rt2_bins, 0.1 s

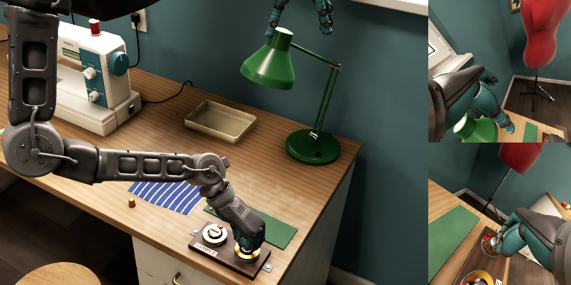R 401 -132 49, 4 0 -100, 100 -1 4, 7, tips 16 31 124, 16 61 125, 7 45 63, -10 43 56. L 394 48 514, 18 -21 -96, -76 -65 0, 96, tips 15 12 123, 21 -106 124, 4 -106 125, -13 -107 122. Base. Camera 716 -788 917, -42 67 -62, 85 53 0

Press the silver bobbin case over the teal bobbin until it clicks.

0 129 128 131 128 128 128 255 128 128 128 128 128 128 128 128 128 128 128 128 128 128 128 128 128 128 0 128 128 128 128 128 128 128 128 128 128 128 128 128 128 128
